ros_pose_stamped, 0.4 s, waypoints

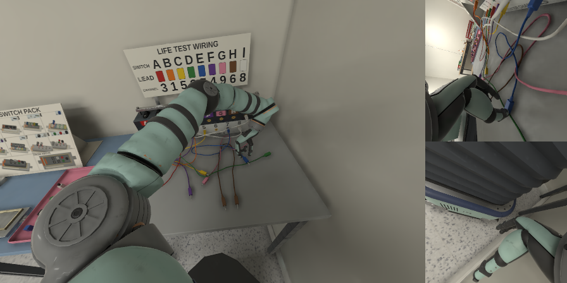R 57 -299 383, -21 -43 -88, 50 73 -47, 81, tips 13 -10 103, 18 89 104, 3 90 105. L 500 246 883, -23 -31 -92, 80 -59 0, 13, tips 13 -21 105, 13 -57 105, 5 -36 62. Base. Head 41 37. Camera 138 57 1349, 51 52 -68, 65 -76 -10
right_pose: {position: {x: 0.0568, y: -0.2995, z: 0.3827}, orientation: {x: -0.281, y: -0.928, z: 0.242, w: 0.041}}
right_gripper: {position: 0.0806}
right_thumb: {thumb_x: 0.0126, thumb_y: -0.0104, thumb_z: 0.1033}
right_index: {index_x: 0.0178, index_y: 0.0890, index_z: 0.1043}
right_middle: {middle_x: 0.0034, middle_y: 0.0897, middle_z: 0.1053}
left_pose: {position: {x: 0.5003, y: 0.2461, z: 0.8832}, orientation: {x: 0.875, y: 0.441, z: -0.178, w: 0.088}}
left_gripper: {position: 0.0134}
left_thumb: {thumb_x: 0.0127, thumb_y: -0.0208, thumb_z: 0.1046}
left_index: {index_x: 0.0130, index_y: -0.0575, index_z: 0.1050}
left_middle: {middle_x: 0.0048, middle_y: -0.0361, middle_z: 0.0619}
base: {forward: 0.0000, left: 0.0000, turn_left: 0.000}
head: {pan: 0.712, tilt: 0.640}

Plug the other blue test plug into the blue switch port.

right_pose: {position: {x: 0.0569, y: -0.2995, z: 0.3827}, orientation: {x: -0.281, y: -0.928, z: 0.242, w: 0.040}}
right_thumb: {thumb_x: 0.0126, thumb_y: -0.0103, thumb_z: 0.1033}
right_middle: {middle_x: 0.0034, middle_y: 0.0896, middle_z: 0.1053}
left_pose: {position: {x: 0.5003, y: 0.2443, z: 0.8637}, orientation: {x: 0.875, y: 0.441, z: -0.177, w: 0.091}}
left_gripper: {position: 0.0137}
left_thumb: {thumb_x: 0.0135, thumb_y: -0.0206, thumb_z: 0.1041}
left_index: {index_x: 0.0128, index_y: -0.0573, index_z: 0.1050}
left_middle: {middle_x: 0.0047, middle_y: -0.0362, middle_z: 0.0621}
base: {forward: 0.0000, left: 0.0001, turn_left: 0.000}
